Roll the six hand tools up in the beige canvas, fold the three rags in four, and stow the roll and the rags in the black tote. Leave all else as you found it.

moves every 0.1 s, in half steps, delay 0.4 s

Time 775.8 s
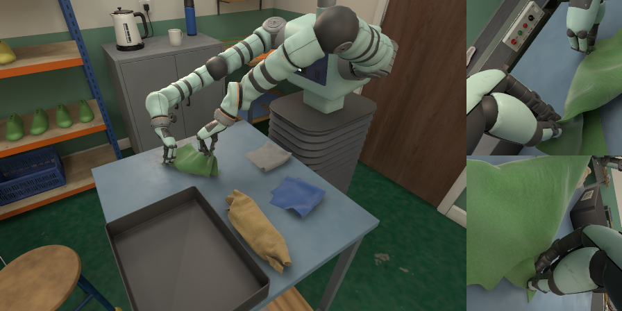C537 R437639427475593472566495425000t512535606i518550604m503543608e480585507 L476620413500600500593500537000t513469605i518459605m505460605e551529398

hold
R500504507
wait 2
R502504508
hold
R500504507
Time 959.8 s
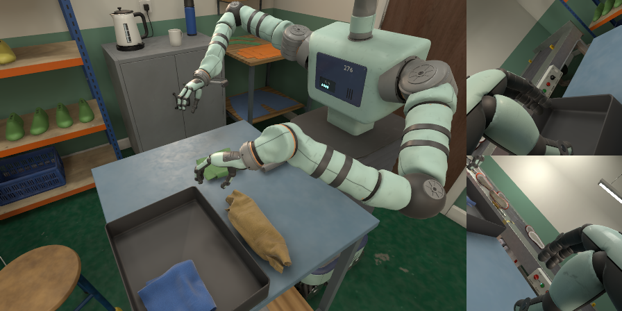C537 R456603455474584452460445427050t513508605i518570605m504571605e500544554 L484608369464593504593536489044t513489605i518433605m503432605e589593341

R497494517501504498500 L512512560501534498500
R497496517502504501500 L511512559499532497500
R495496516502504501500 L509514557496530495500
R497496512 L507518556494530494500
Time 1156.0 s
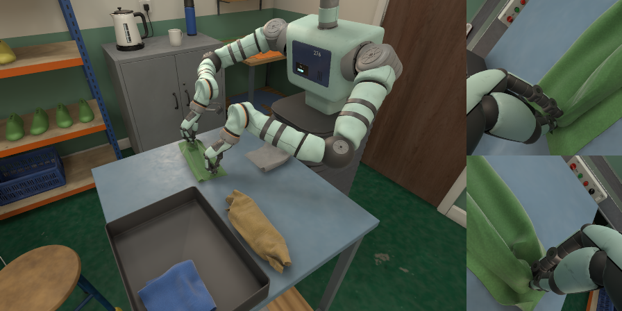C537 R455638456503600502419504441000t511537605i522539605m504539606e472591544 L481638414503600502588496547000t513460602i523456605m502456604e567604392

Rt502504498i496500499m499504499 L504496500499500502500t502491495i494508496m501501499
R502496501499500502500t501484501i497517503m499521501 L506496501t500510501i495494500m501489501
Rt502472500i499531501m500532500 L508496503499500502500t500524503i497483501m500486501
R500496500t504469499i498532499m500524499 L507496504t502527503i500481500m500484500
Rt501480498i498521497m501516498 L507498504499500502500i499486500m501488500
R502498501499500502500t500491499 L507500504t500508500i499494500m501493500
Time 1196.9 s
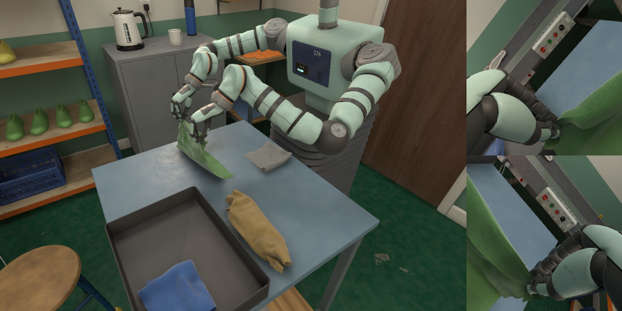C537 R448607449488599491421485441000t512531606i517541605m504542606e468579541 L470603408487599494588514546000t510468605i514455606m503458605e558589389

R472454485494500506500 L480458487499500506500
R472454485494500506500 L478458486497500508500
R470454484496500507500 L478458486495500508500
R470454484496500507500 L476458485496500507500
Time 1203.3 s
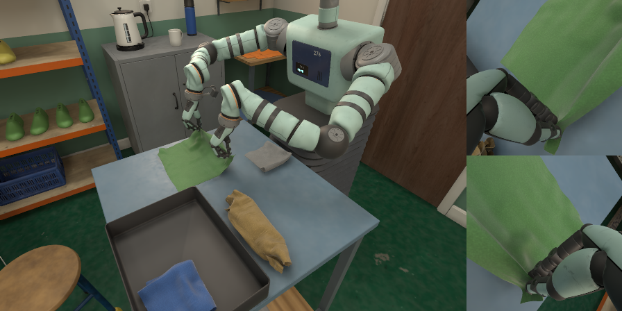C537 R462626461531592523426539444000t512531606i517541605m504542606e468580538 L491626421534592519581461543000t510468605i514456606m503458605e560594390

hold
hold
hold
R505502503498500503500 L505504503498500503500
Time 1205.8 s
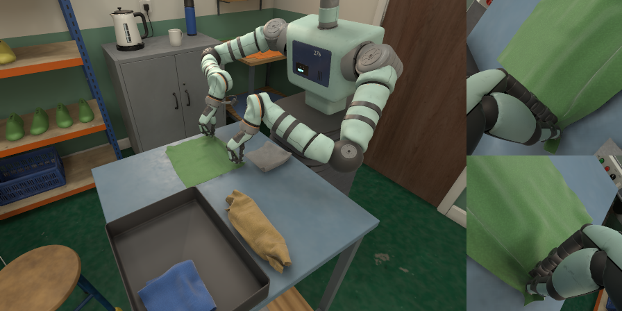C537 R473637467513599510421517441000t512531606i517541605m504542606e471589550 L500637426515599508587483546000t510468605i514456606m503458605e573607390

L503498499
hold
hold
hold
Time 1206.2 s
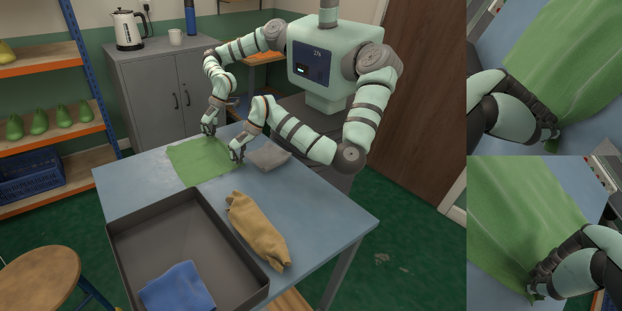C537 R473638467507600505420508440000t512531606i517541605m504542606e472591553 L500638427507600504588492546000t510468605i514456606m503458604e576609391

R503498502499500502500t502522491i499488494m500493496 L503498502499500502500t504482493i502513495m501503498
R505498503498500503500t501508497i500501500m500504499 L503498502498500503500t503493497i503504498m500495500
R507498504498500503500t501492499i500515501m500513500 L505498503t502506499i503491500m500487501
R507498504498500503500t500486499i499515500m501516500 L505498503501500503500t502510499i502484500m500485501
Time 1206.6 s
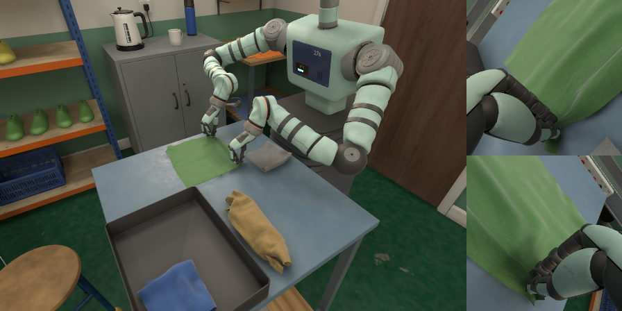C537 R474638467506600504420507440000t512531606i517541605m504542606e472591553 L500638426507600503588493546000t510468605i514456606m503458604e576609391

R507498504498500503500t500484500i500518499m501516500 L503498502500500504500t501512500i502486500m500488501
R505498503498500503500i500510499 L503498502498500503500t500507500i501493499m500495500
R505498503498500503500t500496500m500504500 Li501499500
R507498504498500503500i500501500 L503496502498500503500
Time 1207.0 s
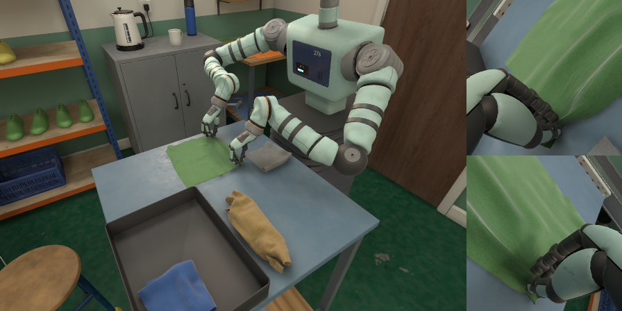C537 R474638468504600503420504440014t513526605i518552606m503553606e473592554 L501638427505600503588495546011t512472604i517449606m503447605e577609391

R507498504498500503500 L505496503
R507498504498500503500 L506498501499500502500
R508498503498500503500 L504498500498500503500
R506498501498500503500 L503498502
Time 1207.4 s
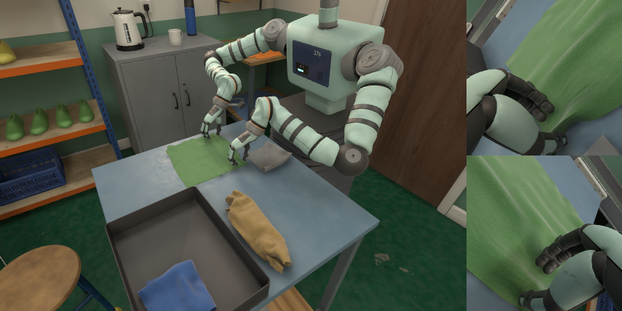C537 R475639468501600501420502440033t513517605i518562605m504562605e473593554 L501639427503600502588497547024t513479604i518442605m503442605e577610391

hold
hold
R502496501
hold
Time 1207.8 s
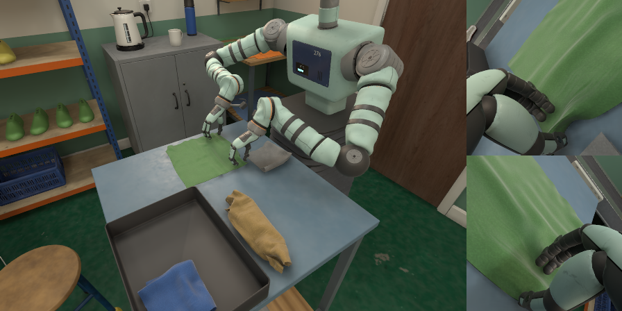C537 R476639469499600500420499440033t513516605i518562605m504562606e473594555 L502639427500600500589500547024t513479604i518442606m503442605e578610391

hold
R502490501 L502490501
R502484501 L502484501
R502478501 L502478501
R502476501 L502474501
R503474499 L502474501
R503474499 L502474501
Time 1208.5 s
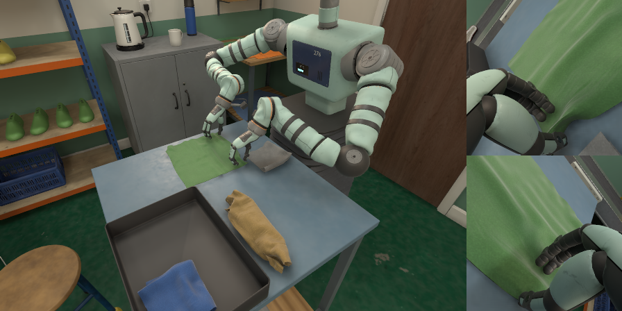C537 R476638469498600499420498440033t513516605i518562605m504562606e474594555 L502638427500600500588500547024t513479604i518442606m503442605e578610391

R502478501 L502478501
R502484501 L503484499
R502490501 L502490501
L502494501
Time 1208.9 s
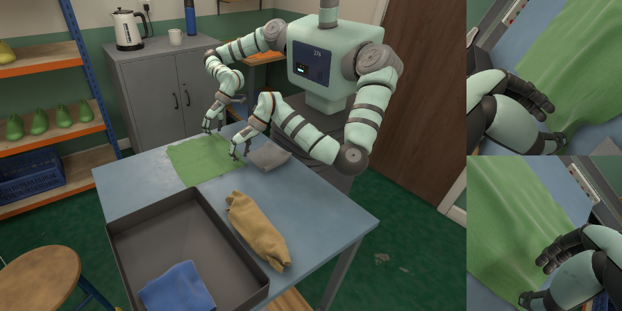C537 R476634469498600499420498440033t513516605i518562605m504562606e472591555 L502634427500600500589500547024t513479604i518442606m503442605e577609390

hold
hold
R495496497t500498500i500502500m500502500 L495496497t500505500i500495500m500495500
R486496492 L486496492t500507500i500494500m500493500
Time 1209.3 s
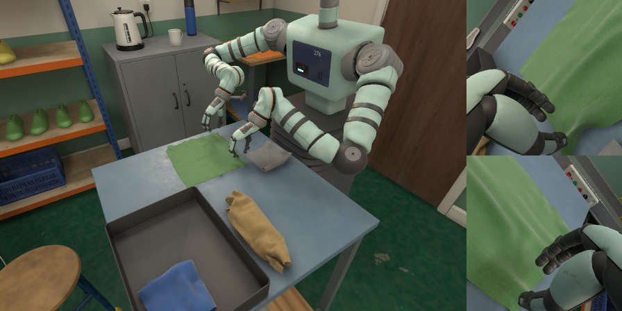C537 R476631469498600499420498440033t513517605i518562605m504562606e472590555 L502631427500600500588500547024t512479604i518442606m503442605e575608390

R478498486 L478498486
R471496482 L469498481t500503500
R463496479 L464496478
R460496477499502497500 L461496476
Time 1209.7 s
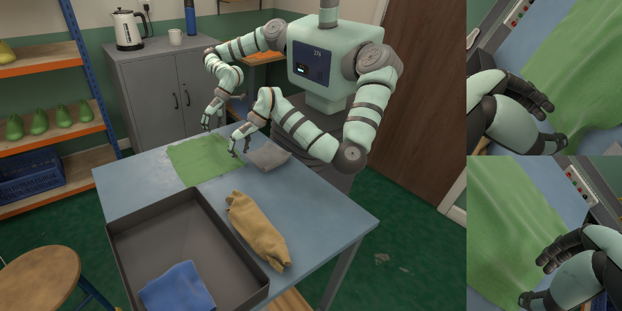C537 R475630469498600499420498440035t512516605i518563605m504563606e472589555 L500630427500600500588500547029t512481604i518439606m503440605e575608390

R460496477 L461498476
R462496478 L461496476
R464496478 L464496478
R469496481 L469496481
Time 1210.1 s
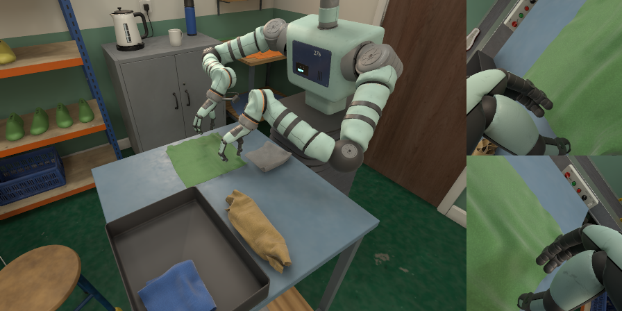C537 R466630464500600500420500440037t512515605i518564605m504564606e471589552 L492630421501600500588499547037t512485604i518436606m503435605e571605390

R478496486 L476496485
R484494492502502501500 L485496490
hold
hold
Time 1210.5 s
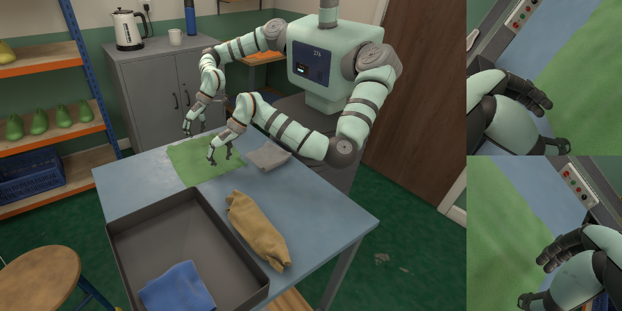C537 R459630459500600500420500441037t512515605i518564605m504564606e471588549 L484630417501600500588499547037t512485604i518436606m503435605e568603391

R503498499
hold
R503498502 L503498499
R504504505 L503504499
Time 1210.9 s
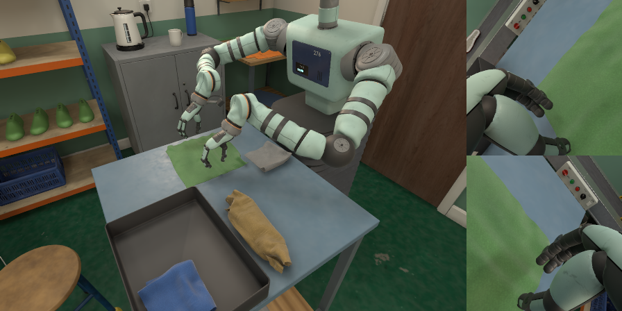C537 R456630458500600501419500441037t512515605i518564605m504564606e470588546 L481630415501600500588499547037t512485604i518436606m503435605e566602391

R504510505 L505510503
R506516506 L507516504
R506518509 L508520503
R506518509 L506518501
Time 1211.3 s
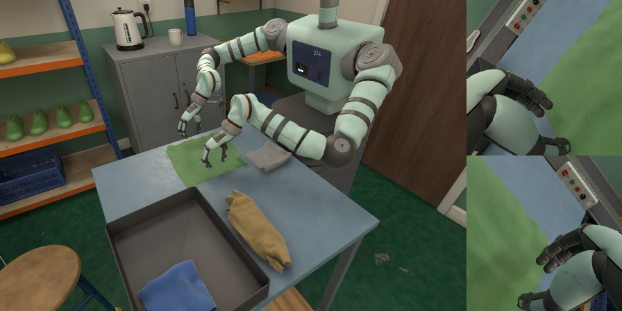C537 R456630458500600501419500441037t512515605i518564605m504564606e470588546 L481631415500600500588500547037t512485604i518436606m503435605e567602391

R504516505 L503514502
R502512501 L503512502
R502512501 L503512502
R502510501 L502512501
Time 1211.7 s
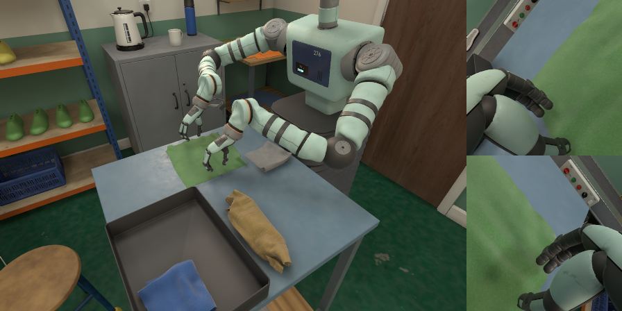C537 R457635459500600501419500441037t512515605i518564605m504564606e471590548 L482635415500600500588500547037t512485604i518436606m503435605e568604391

R502508501 L503510499
R502504501 L503504499
hold
hold
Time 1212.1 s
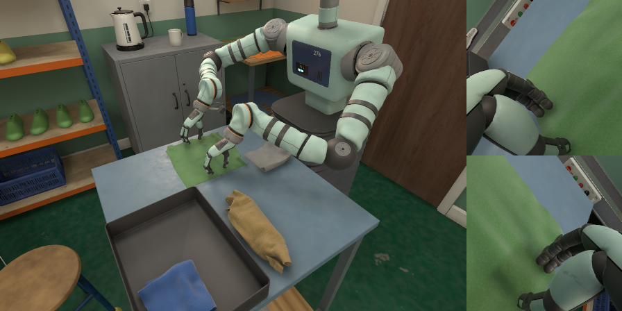C537 R457639460500600501419500441037t512515605i518564605m504564606e472592548 L482639416500600500589499547037t512485604i518436606m503435605e569606392

Rt500504500i500498500m500497500 Lt500497500i500504499m500503500
Rt500506500i500496500m500495500 Lt500495500i500506499m500505500
Ri500496500 Lt500495500i500505500
R502500501t500506500i500496500m500495500 Lt500496500i500504500m500504500
Rt500505500i500496500m500495500 Lt500496500i500504500m500504500
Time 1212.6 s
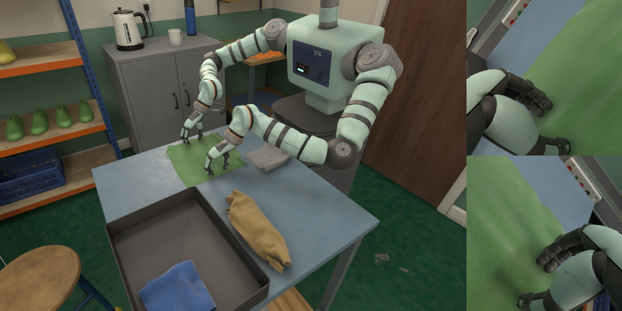C537 R457639460500600500419500441037t512515605i518564605m504564605e472592548 L483639416500600500589500547037t512485604i518436606m503435605e569606392

Rt500505500i500496500m500495500 Lt500496500i500505500m500504500
Rt501506500i500496500m500495500 Lt500496500i500504500m500504500
Ri500496500m500495500 Lt500496500i500504500m500504500
Rt501506499i500496500m500495500 Lt500495500i500505500m500504500
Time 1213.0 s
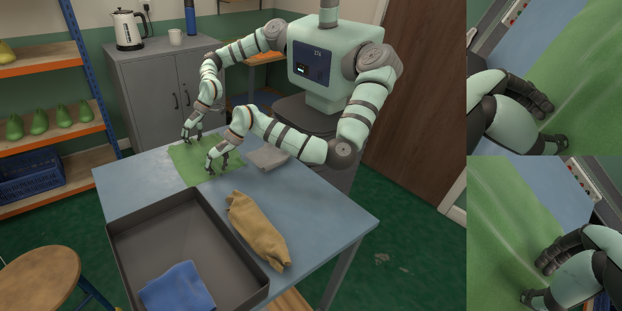C537 R457639460500600501419500441026t512520605i518559605m504558605e472592548 L483640416500600500589500547027t512481604i518442605m503441605e569606392

Rt500507499i500496500m500495500 Lm500504500
Ri500496500m500495500 Lt500495500i500505500m500504500
Rt500504500i500496500m500495500 Lt500495500i500505500m500504500
Rt500504500i500496500m500495500 Lt500495500i500505500m500504500
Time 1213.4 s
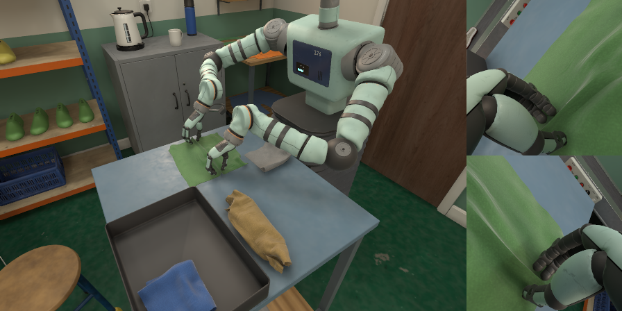C537 R457639460500600501419500441016t512525605i518554605m504552605e472592548 L483639416500600500589500547018t512477605i518447605m503446605e569606392

Rt500504500i500495500m500495500 Lt500494500i500506500m500504500
Rt500505500i500495500m500495500 Lt500494500i500506500m500504501
Rt500506500i500495500 Lt500494499i500506498m500505500
Rt500508499i500494499m500500499 Lt500493499i500506498m500505500
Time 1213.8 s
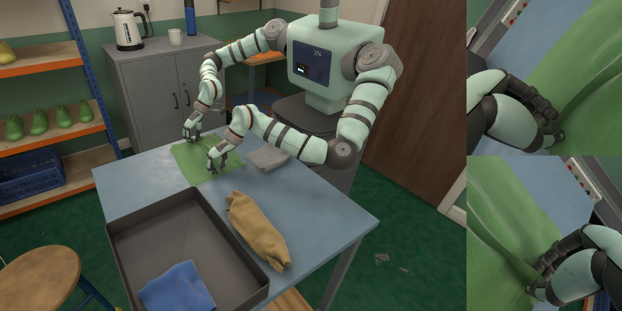C537 R457639460500600500419500441006t512530605i518549605m504546605e472593548 L483639416500600500589499547008t512473605i518453606m504451605e569606392

Rt500504499i500493498 Lt500496499i500503499m500506499
Rt501508498i500495499m500497499 Lm500506499
Rt502516495i499491497m500493498 Lt501490497i499506497m500503498
Rt502523491i498487494m500491496 Lt502482494i498511495m501505497
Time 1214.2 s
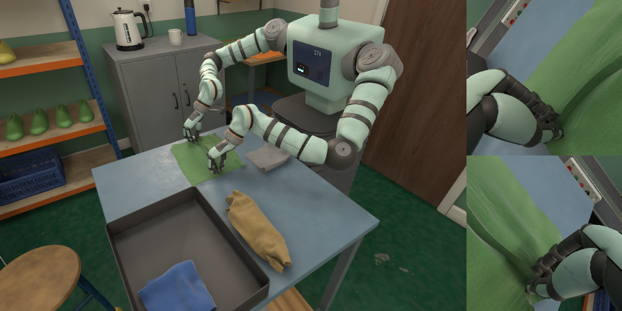C537 R457639459500600500419500441001t512531606i518546606m504543606e472592548 L483639416500600500588500547001t512470605i518458605m503455606e569606392

Rt503526489i498485493m501490495 Lt503475490i497515493m501507496
Ri499485493 Lt503473489
hold
Rt503526489 Li497514493
hold
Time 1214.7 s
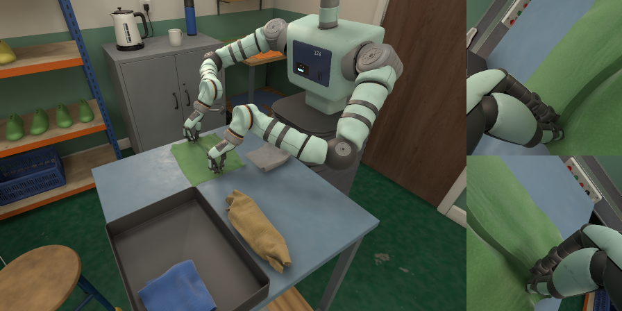C537 R457639459500600500419500441000t512532606i517544606m503544606e472592548 L483639415500600500589500547000t512471606i520461604m504457606e569606392

hold
hold
hold
hold
hold
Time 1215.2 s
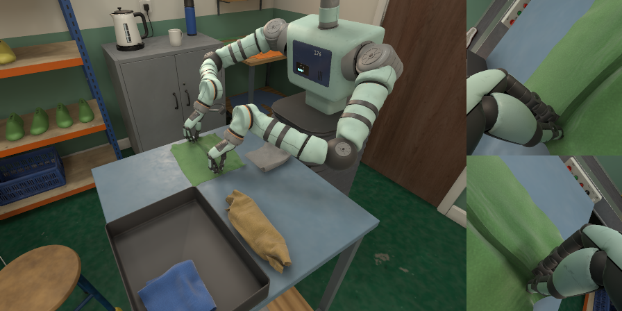C537 R457639460500600500419500441000t512532606i515544606m505544606e472592548 L483639416500600500589500547000t512470606i518460605m504457606e569606392

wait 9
R502500501
L500498500
R500498500
hold
L503498499
hold
hold
hold
R502492501 L502490501
R502482501 L502482501
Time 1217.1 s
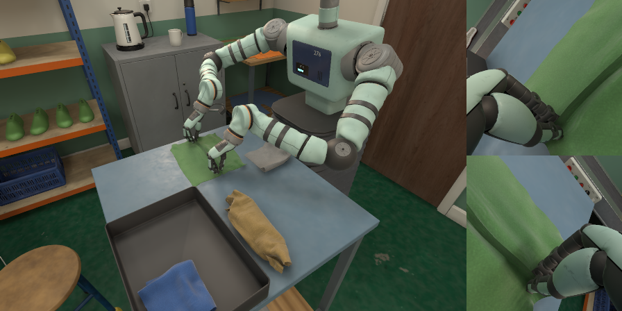C537 R457639459500600501419500441000t512532606i515544606m505544606e472592548 L482639415500600500588500547000t512470605i518460605m504457606e569606392

R502474501 L503474499
R502470501 L502470501
R503468499 L502468501e490482494
R501468498 L502468501
R501474498 L503474499
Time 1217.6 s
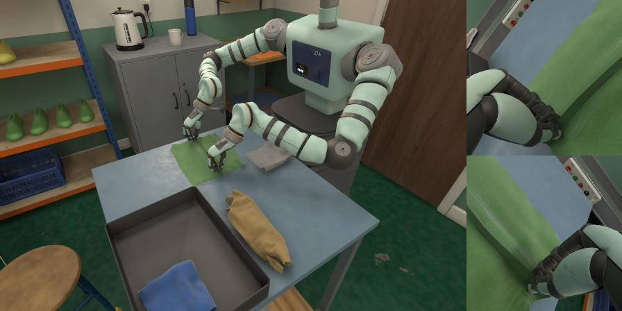C537 R457637459500600500419500441000t512532606i515544606m505544606e472592548 L482637415500600500588500547000t512470605i518460605m504457606e569606392

R500480500 L502480501
R502488501 L502486501
R502494501
hold
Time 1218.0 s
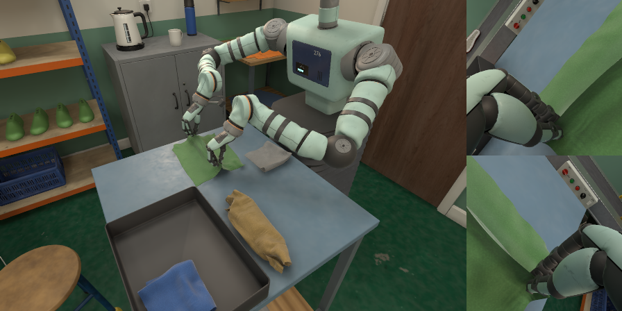C537 R457631459500600500419500441000t512532606i515544606m505544606e471588548 L482631415500600500589500547000t512470605i518460605m504457606e567602391

hold
R500488500499500502500 L500490500499500502500
R498478499 L500478500498500503500
R497466498498500503500 L500466500498500503500
R495456497497500505500 L498458499497500505500
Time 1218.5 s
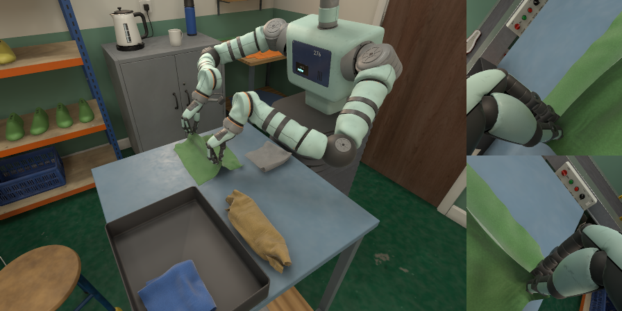C537 R456629459500600500419500441000t512532606i515544606m505544606e470587548 L482629415500600500588500547000t512470605i518460605m504457606e567601390

R490452496496500507500 L495452497496500507500
R487452494496500507500 L490450494496500507500
R482454491497500505500 L485454490497500505500
R478456486497500505500 L480458487497500505500
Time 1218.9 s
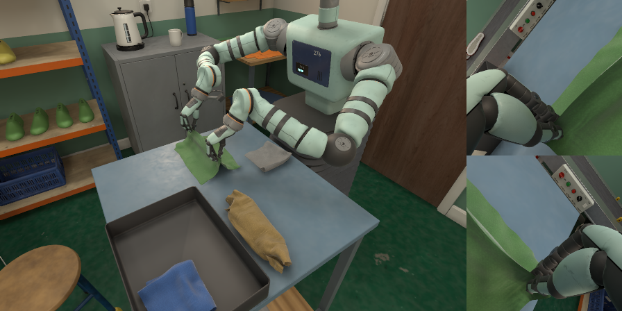C537 R456625459498600499419498441000t512532606i515544606m505544606e470585548 L482625415498600499588502547000t512470605i518460605m504457606e566600390

R473460483496500507500 L475460487497500505500
R468462483 L471462482497500505500
R470466484497500505500 L471466482497500505500
R475470484497500505500 L475470484497500505500
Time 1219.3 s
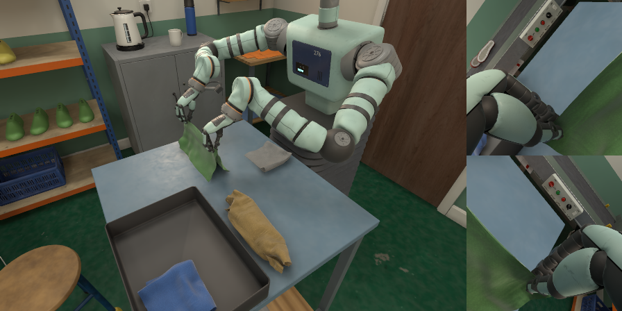C537 R452615457494600497419493441000t512532606i515544606m505544606e468581547 L479615414494600496588507546000t512470605i518460605m504457606e564596389

R481476488498500503500 L481474488497500505500
R488482493498500503500 L488482493
R495490497 L495490497
hold
